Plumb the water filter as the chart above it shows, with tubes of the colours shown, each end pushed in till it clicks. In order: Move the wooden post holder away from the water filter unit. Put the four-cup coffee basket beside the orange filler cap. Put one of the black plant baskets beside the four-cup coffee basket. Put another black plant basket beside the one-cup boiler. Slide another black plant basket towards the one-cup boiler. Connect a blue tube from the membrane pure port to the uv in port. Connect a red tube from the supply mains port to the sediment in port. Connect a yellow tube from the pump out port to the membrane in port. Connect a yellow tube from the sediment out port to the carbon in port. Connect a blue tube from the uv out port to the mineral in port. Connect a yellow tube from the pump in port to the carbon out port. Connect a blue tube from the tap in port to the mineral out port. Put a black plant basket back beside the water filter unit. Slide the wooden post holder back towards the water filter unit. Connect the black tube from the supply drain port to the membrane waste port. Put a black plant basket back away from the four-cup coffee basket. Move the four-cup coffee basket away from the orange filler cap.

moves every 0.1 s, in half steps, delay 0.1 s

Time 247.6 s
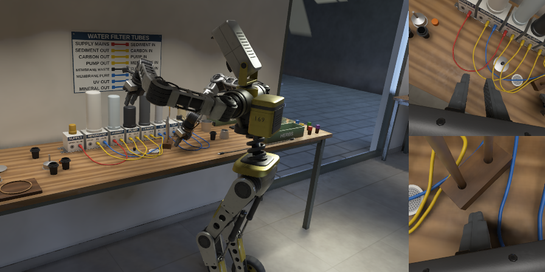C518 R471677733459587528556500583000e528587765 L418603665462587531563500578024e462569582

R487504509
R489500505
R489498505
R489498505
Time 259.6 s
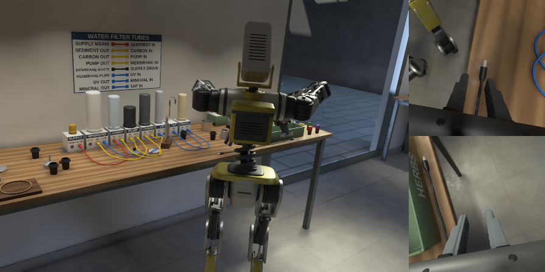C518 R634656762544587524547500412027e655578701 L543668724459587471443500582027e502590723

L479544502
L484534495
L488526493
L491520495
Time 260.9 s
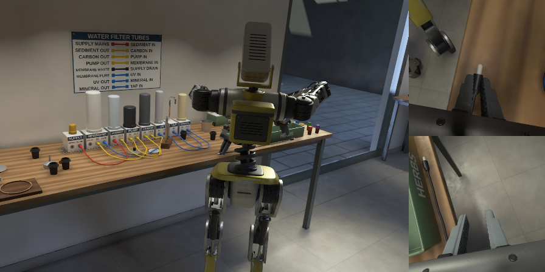C518 R634656762544587524547500412027e655578701 L537680723459587471442500581013e499597723

R487502502 L502488499
R472504502 L500472500
R451506504 L491452495
R430506508 L480434486
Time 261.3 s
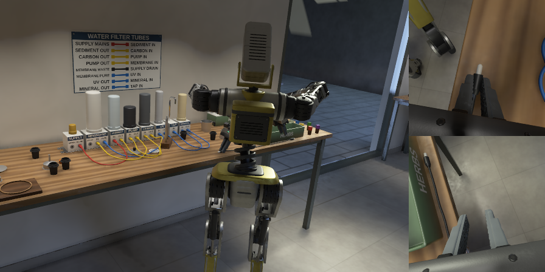C518 R631656762544587524547500412027e653578702 L537677723459587471442500582013e499595723

R413508509500498500500 L463424474500498500500
R405510511 L447424466
R402512510 L436430460
R402512510 L426438458499498503500
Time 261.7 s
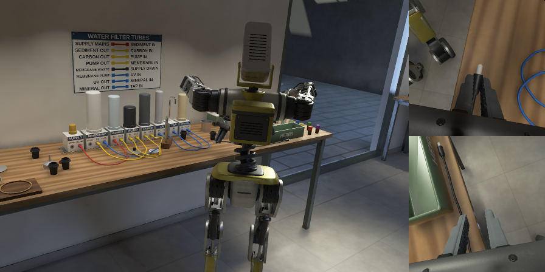C518 R611658764544587524548500412027e640581708 L528660717460587471442500581013e487585721

R410510508 L416452461e417462463
R421508508 L408466463498498501500e407470452
R445506505 L404480467e406488444
R466504503 L400492469498498501500e408496436
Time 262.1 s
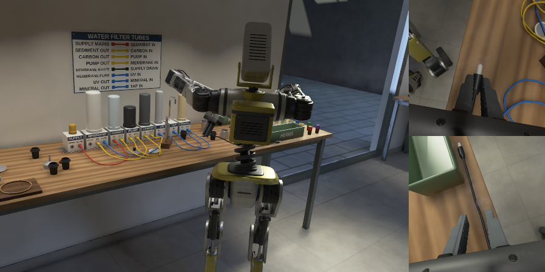C518 R592660766544587524548500412027e623585712 L509650708460587471440500580013e468577713

R486502503 L400498469
L401500471501498502500
R500500500 L406500473
L417500476
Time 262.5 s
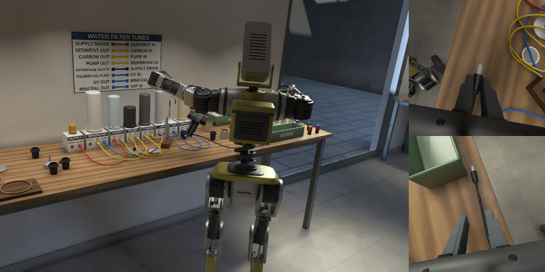C518 R589661766544587524548500412027e619586713 L487650702460587470439500579013e448577696

L438498483498498501500
L462498490
L483500497
hold
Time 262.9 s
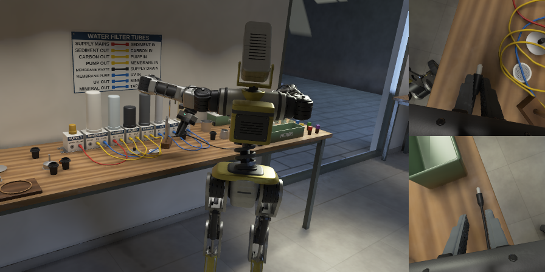C518 R589661766544587524548500412027e619586713 L475650698461587469438500579013e437581681

L500500500
hold
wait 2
R505512502500500500494
R513526505
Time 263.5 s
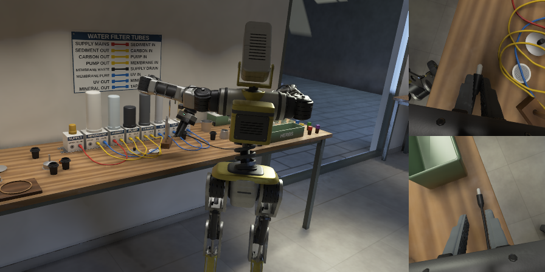C518 R589661766544587524548500412027e619586713 L475650698460586469438500579013e437581680

R523546506
R530562507
R531560509
R528546511
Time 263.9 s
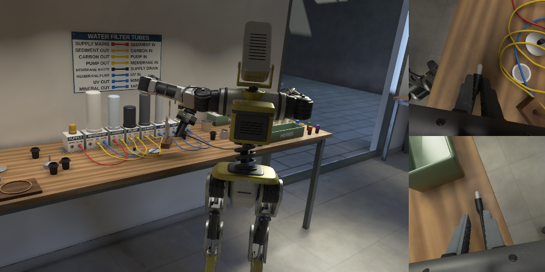C518 R593668767544587524548500412021e620592713 L475650698460586469438500579013e437581680

R520532513
R511522513
R500510513
R494504514
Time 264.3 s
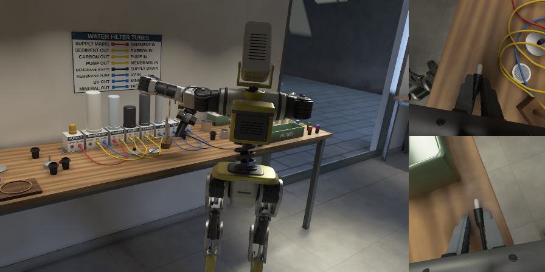C518 R598678770544587524548500412021e620597712 L475650698460586469438500579013e437581680

R491502513
R495504512
R496508506
R498510501
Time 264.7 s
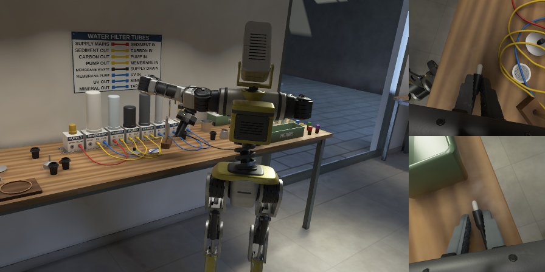C518 R597679773544587524548500412021e617599712 L475650698460586469438500579013e437581680

R500506500
hold
R501500502502500499479
hold
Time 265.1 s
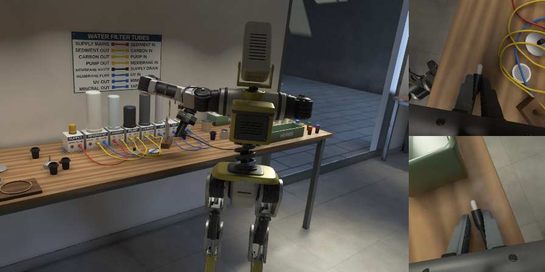C518 R597680773544587524548500412021e616600712 L475650698460586469438500579013e437581680

R500502500500500500500
hold
hold
hold
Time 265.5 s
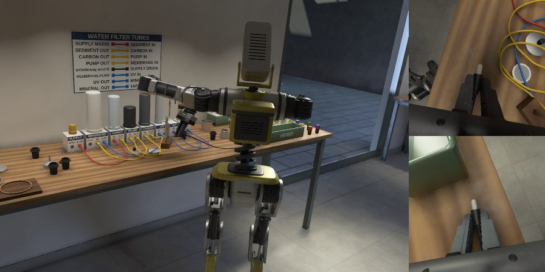C518 R597680773544586524548500412014e616600712 L475650698460586469438500579013e437581680

R497488499 L501500502500502500500
R496472497500498500500 L503500505500504500500
R495448498500490500500 L512498514500514500500
R494434496500484500500 L520498526502524499500
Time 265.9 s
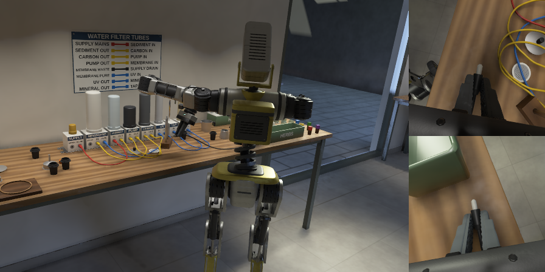C518 R596677773544586525549500413014e617598712 L475650699460586470439500580013e437581681

R492434497498480501500 L524498535502530499500
R492440497498476501500 L528496540500534500500e532480547
R494448496500476500500 L529496541500536500500e533478544
R494454496500478500500 L530496543500538500500
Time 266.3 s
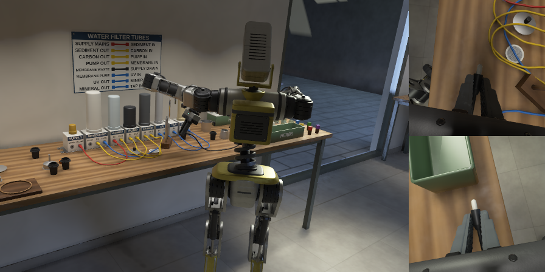C518 R595665772540587530560500420014e624587712 L480649704455587478455500589013e443578690

R494458496500480500500 L529496541500538500500
R494464496500484500500 L529496541502536499500
R494474496500486500500 L530498543502536499500
R494480496499488498500 L532498542500536500500
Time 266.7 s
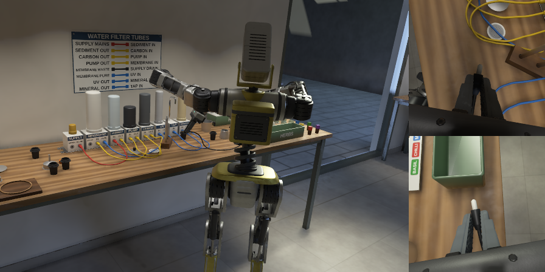C518 R594655771535586536572500431014e629580711 L486648714450586491482500598012e450575698

R496486495499492498500 L532496542500536500500
R496492495500494500500 L531496540500536500500
R495496494 L531496540500538500500
R495500494498496501500 L532496542500538500500
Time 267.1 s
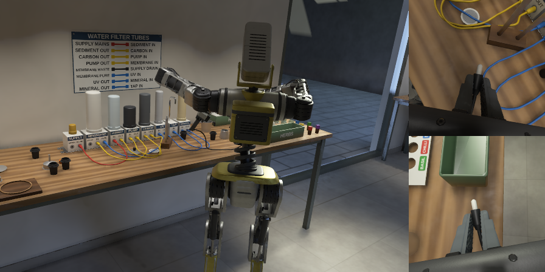C518 R592651770532586539578500437014e630578711 L494647724450586507513500599013e456574704

R496500495498496501500 L532498542499536498500e525486514
R496500495500496500500 L534498541501536497500e524486513
R495500494 L534496541502536499500e517496512
R495500494500498500500 L531496540500536500500e516498510
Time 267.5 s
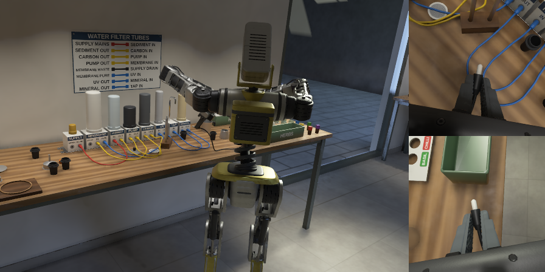C518 R591651769530587540580500439014e631577710 L501647734454587521541500591013e461571707

R494500496500496500500 L533496540500536500500
R496500495500496500500 L534496541502536499500
R495500494500496500500 L534496541502536499500
R495500494500496500500 L535498539500536500500
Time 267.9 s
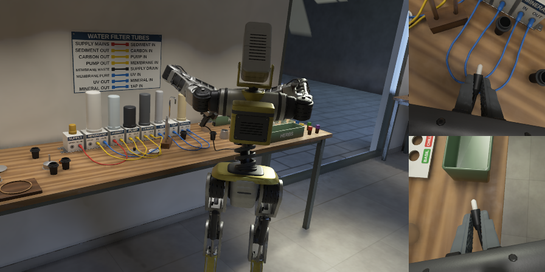C518 R590651768530587540581500441014e631577710 L508646743462586533564500576012e464571709

R496498495 L536496540500536500500
R496498495500496500500 L536496540500538500500
R493496495 L535496539500538500500
R495494494500496500500 L535496539500536500500
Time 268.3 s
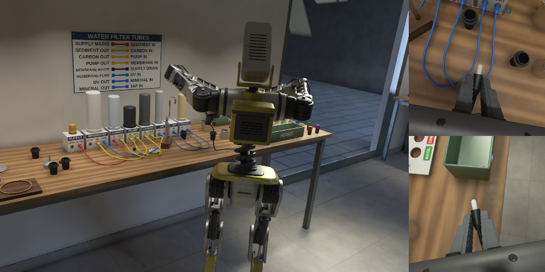C518 R589650767528586541583500444014e632577710 L516645752472586542583500555013e467570711

R495494494500494500500 L535498539500536500500
R496494495500494500500 L535498539500536500500
R496492495500496500500 L535496539502536499500
R496490495500496500500e501486497 L536496538501536497500
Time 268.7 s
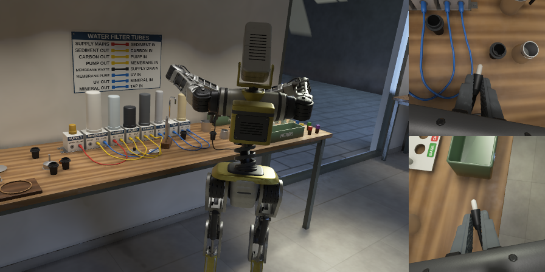C518 R588649766527586543585500447014e632575710 L524645760485586548595500530013e469571712

R495490494498494501500 L536496536500536500500
R493490495498494501500 L536496536500536500500
R496490495500494500500 L536498536500538500500
R496490495500494500500 L534498537500538500500
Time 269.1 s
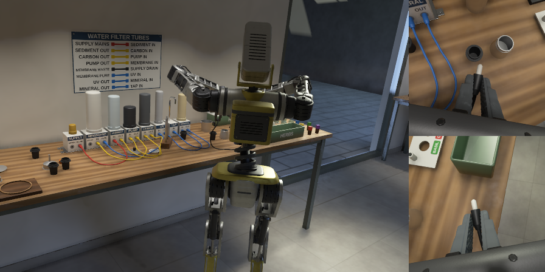C518 R587647764525587543587500450014e633573709 L532644769499586550600500503013e471571713

R494488496500494500500 L536496536500536500500
R493488495500494500500 L536496536500536500500
R496490495500494500500 L532496533500534500500
R496492495500496500500 L528496529502530499500e518504509
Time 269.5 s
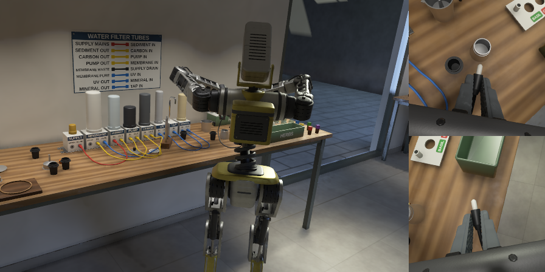C518 R585644763523587545589500455014e633571709 L539643777513587548597500475013e474573715

R496494497500496500500 L521498521502522499500
R498496496 L513498514500514500500
hold
L503498501500502500500
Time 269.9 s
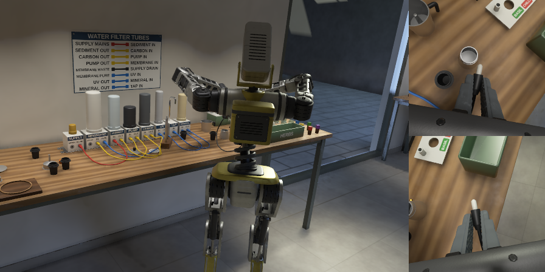C518 R585643763522587545590500457014e634571708 L544643782521586546591500458013e476574716

hold
L500500500
hold
hold
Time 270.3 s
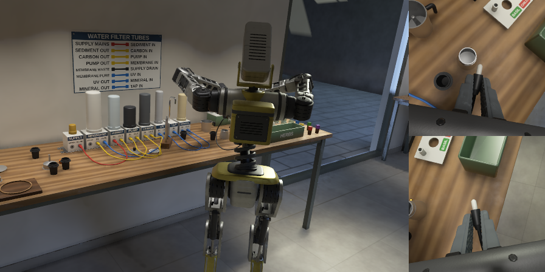C518 R585643762522587545590500457014e634571708 L545642782522586546590500457013e476574716

hold
L497502499
hold
hold
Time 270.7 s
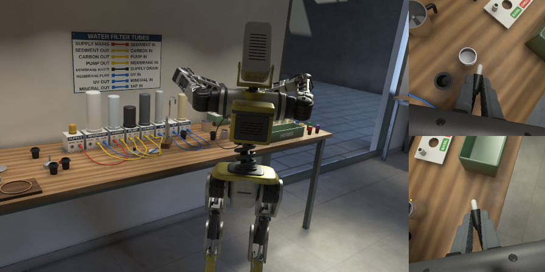C518 R585643762522587545590500457014e634571708 L544643782522586546590500457013e476574716

hold
hold
hold
hold
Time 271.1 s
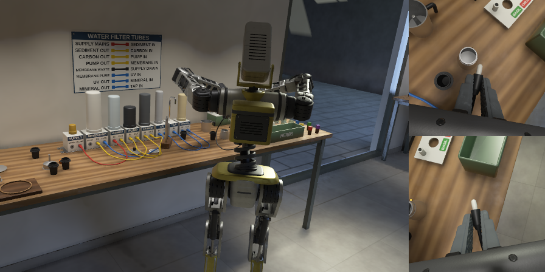C518 R585643762522587545590500457014e634571708 L544643782522586546590500457013e476574716

B498500500
B491500500
B479500500
B467500500
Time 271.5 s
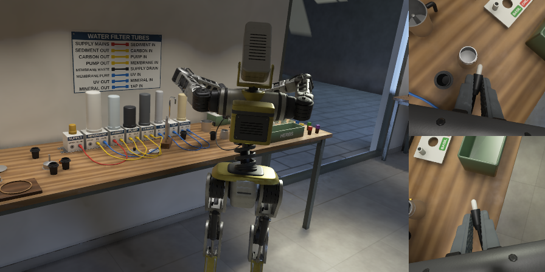C518 R585643761522587545590500457014e634571707 L544643781522586545590500457013e476574715

B456500500
R499498498 B447500500
B441500500
B438500500
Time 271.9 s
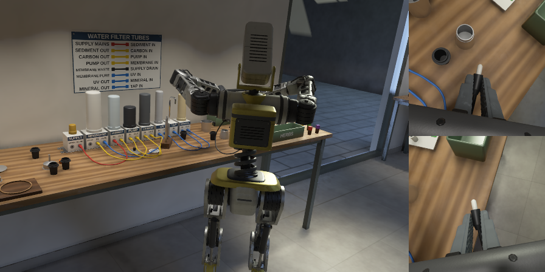C518 R583643743522587545590500457014e632571689 L542643763522586545590500457013e474574697

B437500500
B439500499
B443500499
B449500500
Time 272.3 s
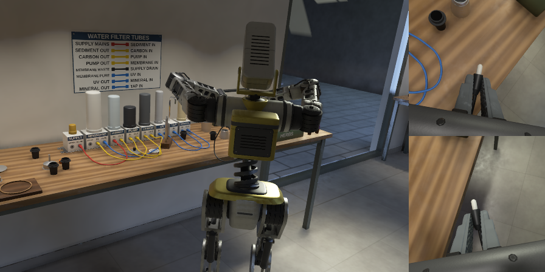C518 R580643715522586545590500457014e630571661 L540643735522586546590500457013e472574669

B457500500
L501500502498500501500 B468500500
B479500500
hold
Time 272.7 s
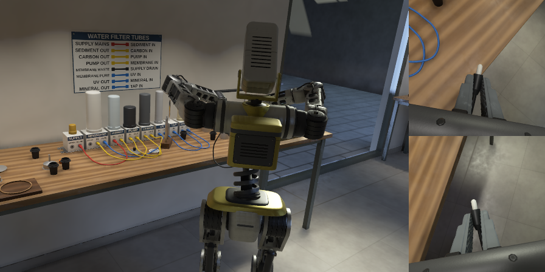C518 R579643695522586545590500457014e628571642 L538642715522586546590500457013e470574650

B499500504
B501500512
B500500521
R497498499 L496500497 B500500530
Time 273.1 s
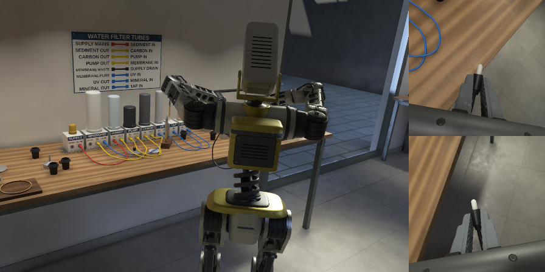C518 R577643694521587545591500458014e626571641 L537643713521587545591500458013e469574647

B500500539
B499500547
R497500499 B499500554
L499498498 B500500561
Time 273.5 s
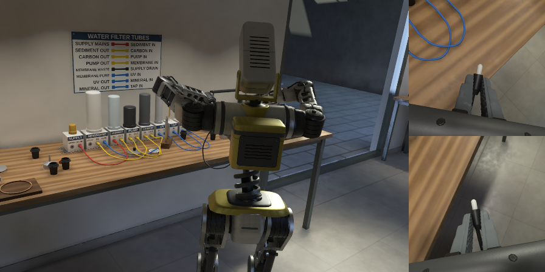C518 R561643696516587548595500469014e617571649 L518643710515587547595500469013e459574636

B500500567
L498500501 B500500571
B500500574
B500500577
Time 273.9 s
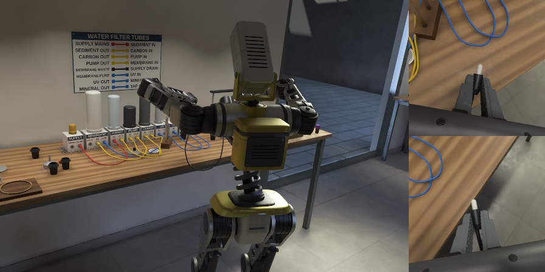C518 R534643695506587550599500489014e598571660 L489643700506587550599500489013e446574616

L499500498 B500500580
L499500498 B500500581
R499500498 B500500580
B500500578
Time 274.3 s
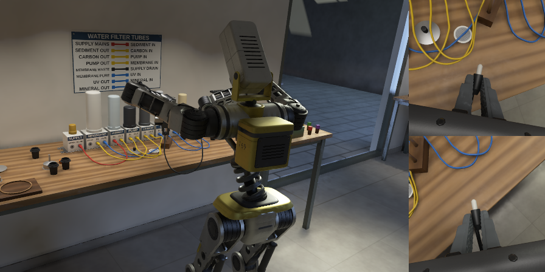C518 R502643687494587550599500513014e573571668 L457643680493587550599500514013e436574589

R500500500 B500500575
B500500572
B500500567
B500500562
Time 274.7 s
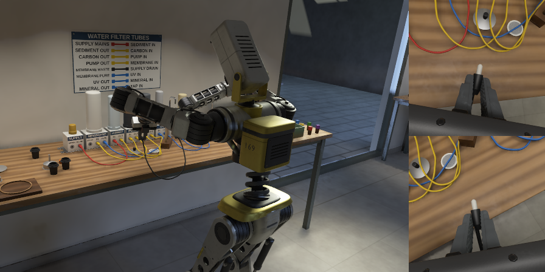C518 R477643674484587547594500533014e547571670 L435643658483587547594500534013e433574561

L501500502 B500500556
B500500549
R501500502 B500500541
B500500532
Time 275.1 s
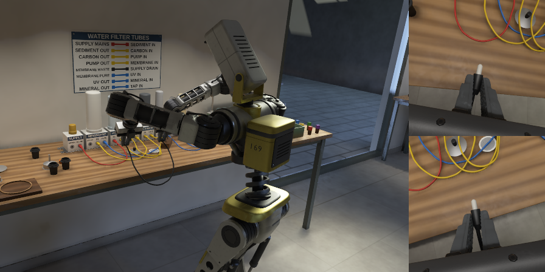C518 R456643656474587543586500552014e529571667 L418643633474587543585500552013e435574540

L501500502 B500500523
R503500501 B500500515
L502500504
R501500502 B506500501
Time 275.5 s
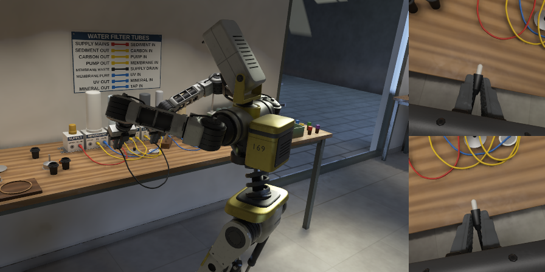C518 R450643649471587541581500558014e521571666 L413643623471587541581500558013e438574532

B516500499
B528500499
B538500500
B547500500
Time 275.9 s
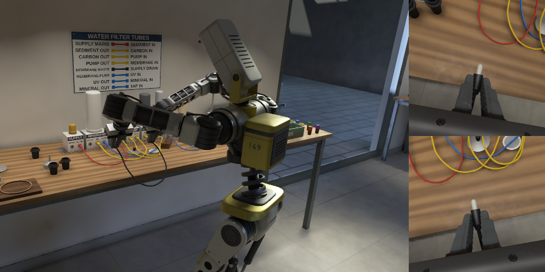C518 R446643651471586541581500558014e516571669 L410642625471587541581500559013e432574536

B554500500
B559500500
B563500500
B565500499
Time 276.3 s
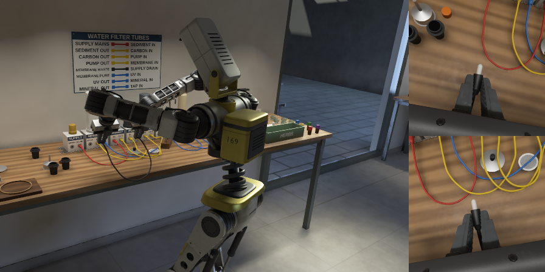C518 R425643665471587541581500558014e497571682 L389643640471587541581500559013e413574549

L500500500 B565500499
B563500500
B558500500
B552500500
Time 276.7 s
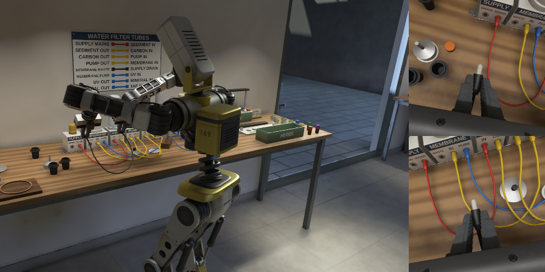C518 R402643682471587541581500558014e473571699 L365643656471587541581500558013e389574565

R502498499 B545500500
B536500500
B525500500
B514500500
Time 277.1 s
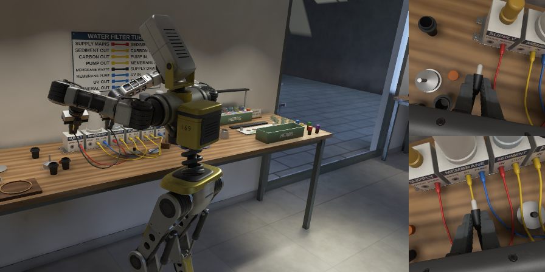C518 R385643694471587541581500558014e456571710 L348643668471587540581500558013e373574577

hold
hold
B500500500
hold
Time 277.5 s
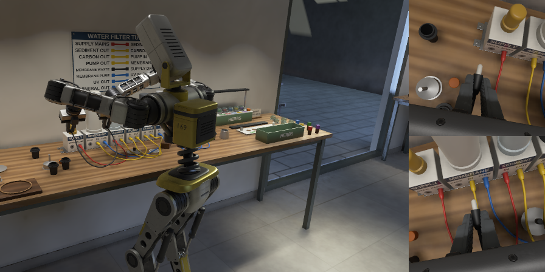C518 R382643695471587541581500558014e453571712 L345643669471587541581500558013e370574579

hold
hold
hold
hold
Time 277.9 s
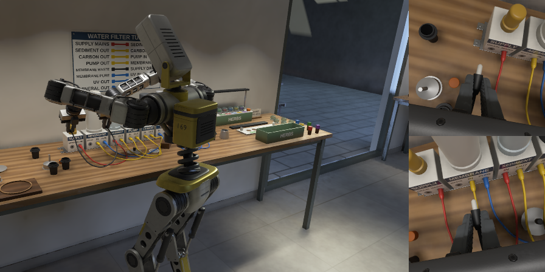C518 R382643696471587541581500558014e453571712 L345643670471587541581500558013e369574579

R500506500 L502510504
R503514501 L505522511
R506530499 L512542519
R509542500 L515558526
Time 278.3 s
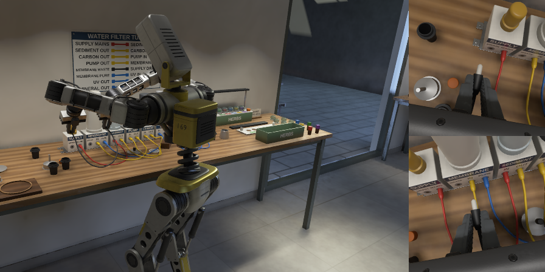C518 R382644696471587541581500558014e453571712 L346645671471587541581500558013e369575580

R507546501 L516568532
R504548505 L513570536
R495554516 L502570539
R482558531 L485566543
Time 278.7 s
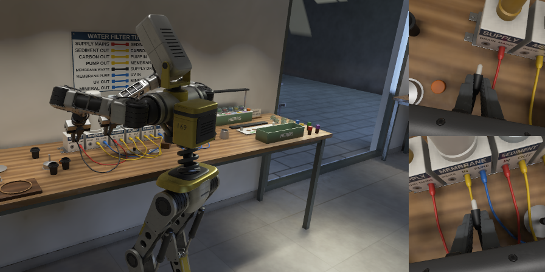C518 R383654696471586541581500558014e452576713 L349659677471587540581500558013e370583589

R473554540500498500500 L475558544
R471544541 L472546543
R477528531 L477528534501498502500
R484514521 L484512521
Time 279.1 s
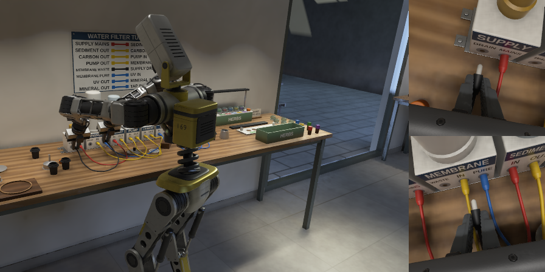C518 R378666704471587541581499559014e450585712 L344672687471587540581500558013e374595600

R492504511 L492502511
hold
hold
hold
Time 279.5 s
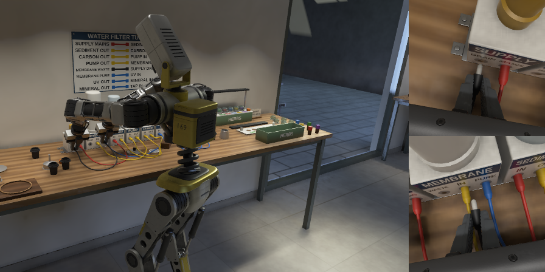C518 R376668707471587541581500559014e450587712 L342674690470586540581500559013e377597604

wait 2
L496500502
L495502503499500498500
L495502507
L495500509
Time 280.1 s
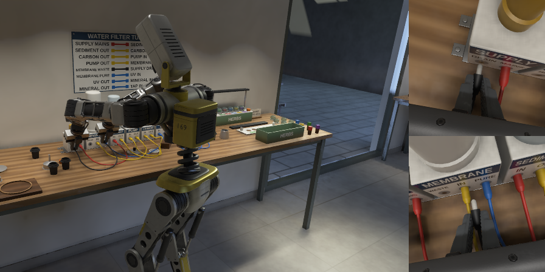C518 R376668707471587541581500559014e450586712 L342674690471587540581500559013e377598605

L495500509
L493500508503500501500
L491498509
L490496512504500503500
